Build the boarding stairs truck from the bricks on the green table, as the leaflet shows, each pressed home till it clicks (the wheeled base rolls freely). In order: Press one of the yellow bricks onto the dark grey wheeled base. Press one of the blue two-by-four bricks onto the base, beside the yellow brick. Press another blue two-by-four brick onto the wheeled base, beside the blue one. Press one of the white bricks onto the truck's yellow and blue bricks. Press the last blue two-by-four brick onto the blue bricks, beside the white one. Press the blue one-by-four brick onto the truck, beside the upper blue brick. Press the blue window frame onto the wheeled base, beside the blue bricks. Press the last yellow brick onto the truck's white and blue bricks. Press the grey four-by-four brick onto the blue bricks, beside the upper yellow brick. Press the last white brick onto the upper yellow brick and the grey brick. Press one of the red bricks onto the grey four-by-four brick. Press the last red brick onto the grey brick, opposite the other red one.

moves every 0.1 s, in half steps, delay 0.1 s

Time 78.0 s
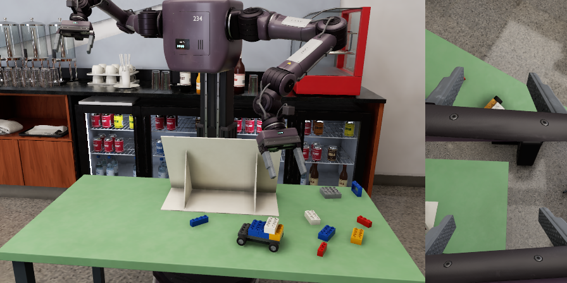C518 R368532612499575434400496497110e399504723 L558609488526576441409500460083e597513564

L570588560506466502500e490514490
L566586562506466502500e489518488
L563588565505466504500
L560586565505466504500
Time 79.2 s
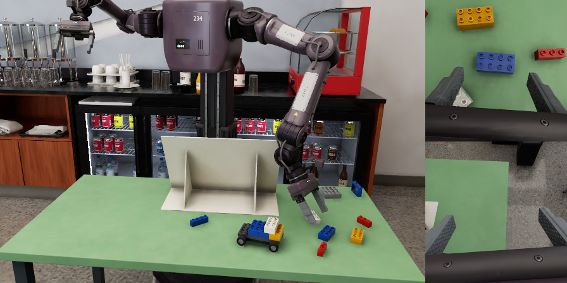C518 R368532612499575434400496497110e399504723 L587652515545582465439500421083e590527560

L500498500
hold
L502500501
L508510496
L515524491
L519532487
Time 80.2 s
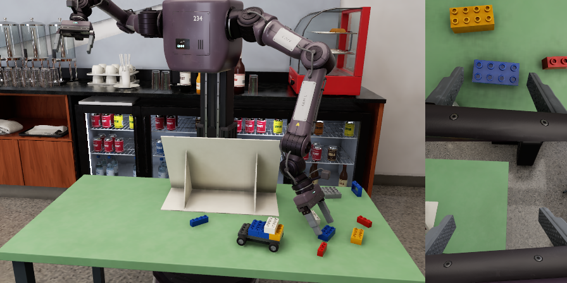C518 R368532612499575434400496497110e399504723 L592661512546582466439501421083e584534558

L508512494
hold
hold
L500498503500500500469
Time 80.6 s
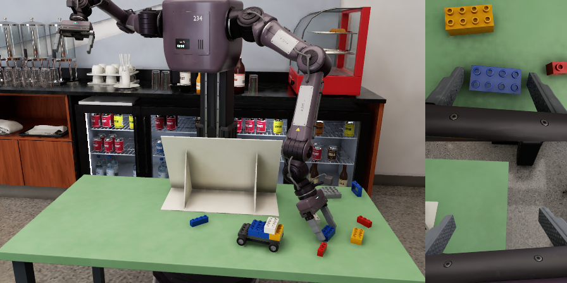C518 R368532612499575434400496497110e399504723 L593664510546582466439501421083e583535557

hold
hold
hold
hold
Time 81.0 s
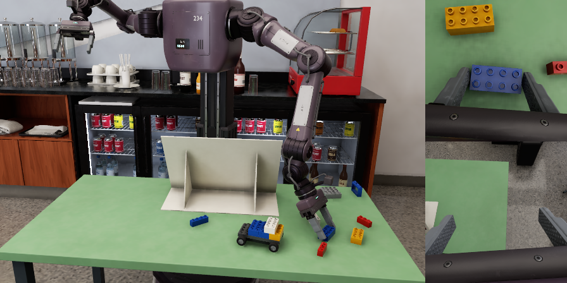C518 R368532613499575434400496497110e399504723 L593664510546582466439501421064e583535557

hold
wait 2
L499482502
L497466500
L487450500500496500500
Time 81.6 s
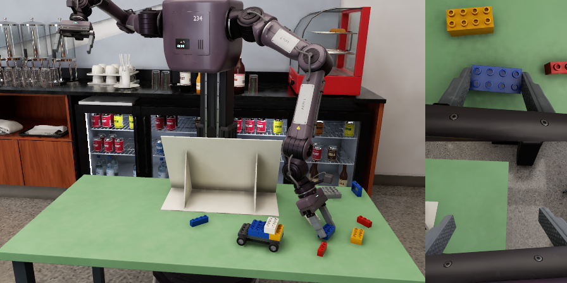C518 R368532612499575434400496497110e399504723 L593660510546582466439501421063e585532558

L471440497500492500500
L447434495500490500500
L425436490500486500500
L409442488500484500500
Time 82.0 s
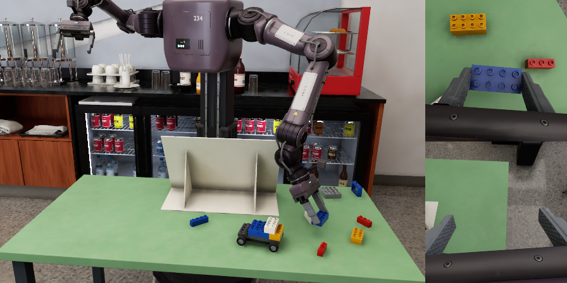C518 R368532613499575434400496497110e399504723 L582647509548582469445500416063e587527557

L399450487500482500500
L397460490498482499500e435524459
L401470488500484497500e423526458
L410480490501486498500
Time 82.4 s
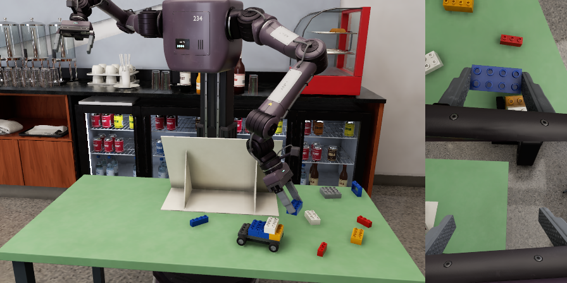C518 R368532612499575434400496498110e399504723 L560638506552582475456500410063e575531549

L418490492500488500500
L430502494500490500500
L440510495500490500500
L457518496500492500500
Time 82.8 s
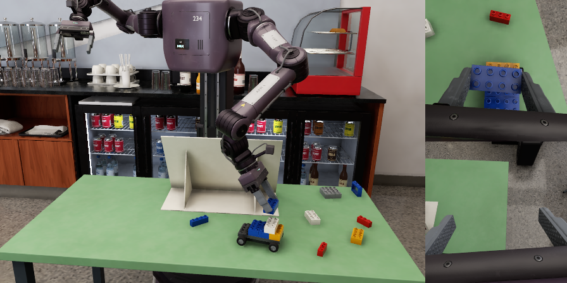C518 R368532613499575434400496498110e399504723 L545637504553582479463500407063e563536545

L471524497
L486524499
L494518501499500502500
L502510501
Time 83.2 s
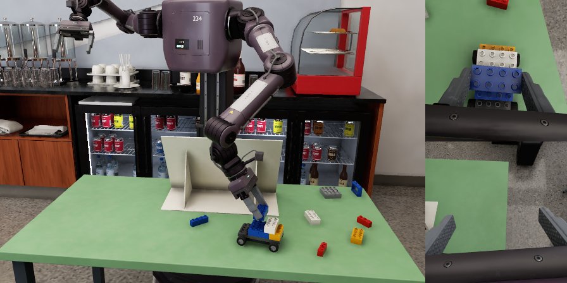C518 R368532613499575434400496497110e399504724 L539642503554582481466500406063e554540544

hold
hold
hold
L500504500501498498500
L500510500
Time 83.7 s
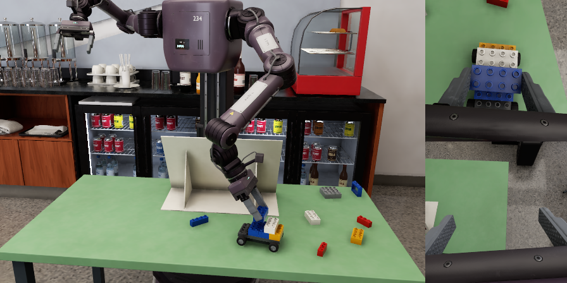C518 R368532613499575434400496497110e399504724 L539643503554582481466500406063e553541544

L500518500
L503522500
L504520501
L504516501
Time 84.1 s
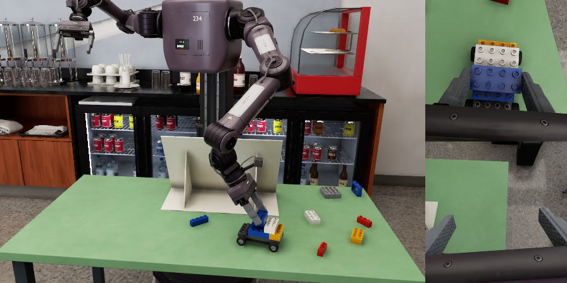C518 R368532613499575434400496497110e399504724 L539647502555582482467501406063e551543545

L504510501
L503506503
L502504501
L502506501
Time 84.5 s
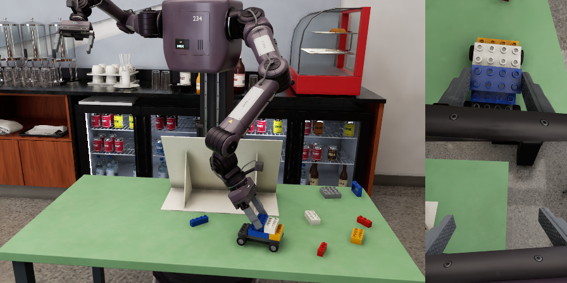C518 R368532613499575434400496497110e399504724 L539649503554582482467501406063e550544545

L502508501
L500512503
L500518503500498503500
L500522503
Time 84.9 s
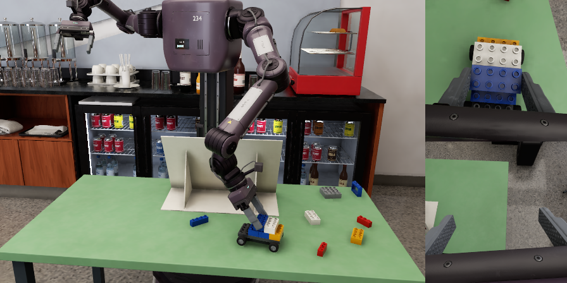C518 R368532613499575434400496497110e399504723 L539650503555581482467501406063e548545546

L503524500499500504500
L502526501
L502530501502500504500
L502534501
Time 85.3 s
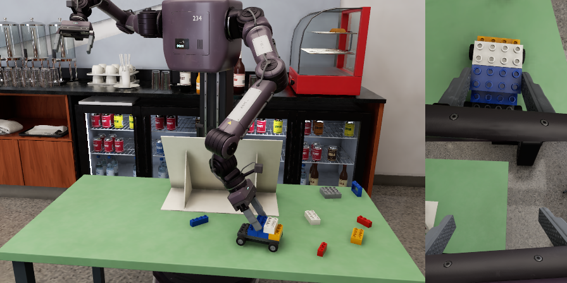C518 R368532614499575434400496497110e399504723 L539651503555582482468501405063e548545546

hold
hold
L504536501
hold
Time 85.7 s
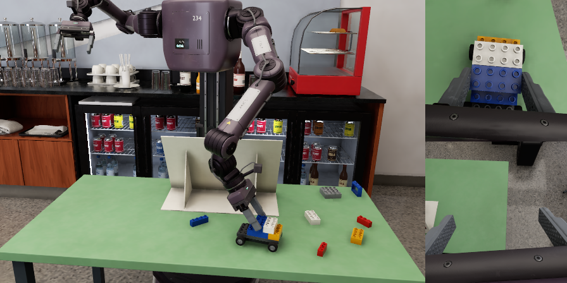C518 R368532614499575434400496497110e399504723 L539651503555582482468501405063e548545546

hold
L504518501502500504500
L506502499502500501515
L506498499
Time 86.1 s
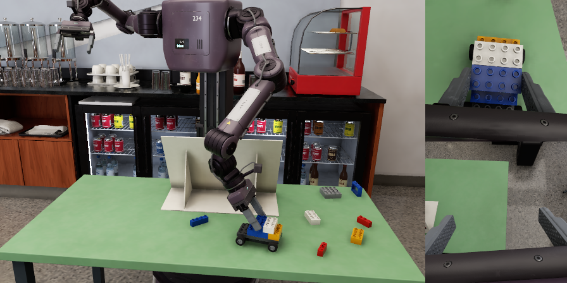C518 R368532613499575434400496498110e398504723 L539651503555582482468501405063e548545546

hold
hold
hold
hold
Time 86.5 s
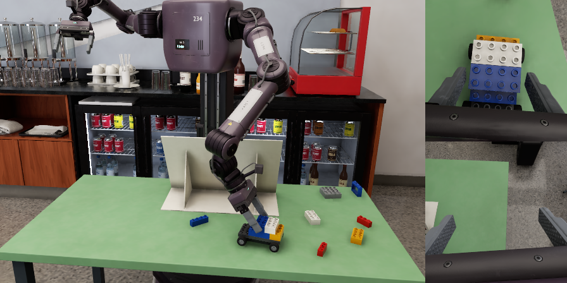C518 R368532612499575434400496498110e399504723 L539651502555582482468501405078e549545546

L502496501
L503484500
L500468500499502502505
L491452508500506503500
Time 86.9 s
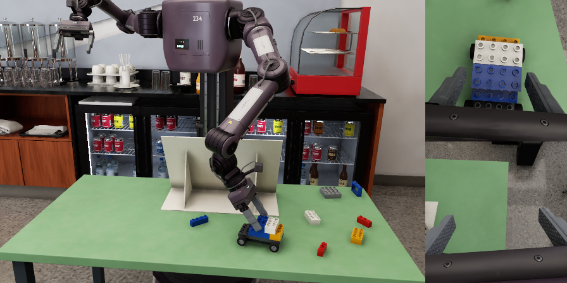C518 R368532613499575434400496498110e399504723 L539649503554582482467501405078e550544545

L474444520502512507500
L445450535505520512500e528470492
L420464550509528518500e513472490
L404482561512534520500e499478489
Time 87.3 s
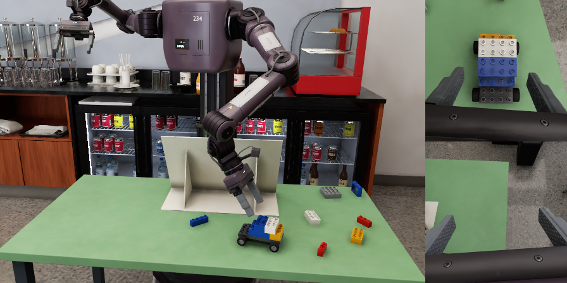C518 R368532613499575434400496497110e399504724 L530637508545586478456500410083e557537544

L397496566515536520500e488492493
L396510567515536520500e480508499
L397520563516536518500e473516501
L409530557517534517500e467518502
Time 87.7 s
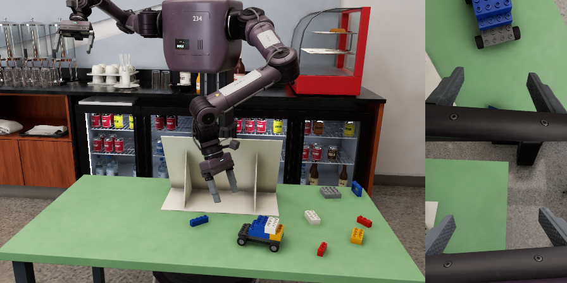C518 R368532613499575434400496497110e399504723 L507637522526594478433500426083e553537543

L421536549516530516500
L440542536513524513500
L460542524511518509500e478528511
L480538512506510505500
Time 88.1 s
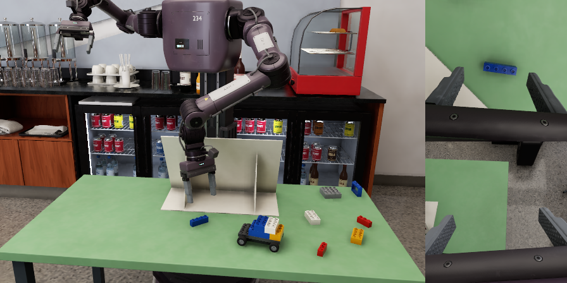C518 R368532613499575434400496497110e399504723 L491646531512598484419500441083e548542544

L492530504
L502516501
hold
hold
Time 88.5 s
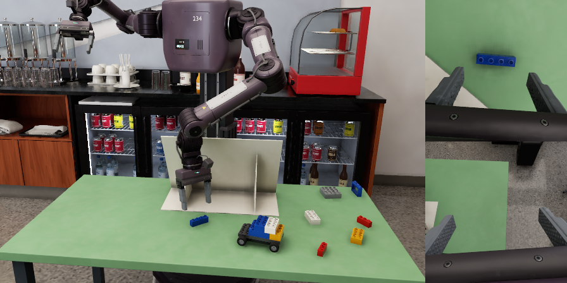C518 R368532613499575434400496497110e399504723 L489651532510598485417500444083e546544545

hold
hold
L503500500500502500500
L504500498
L503500500500500500500
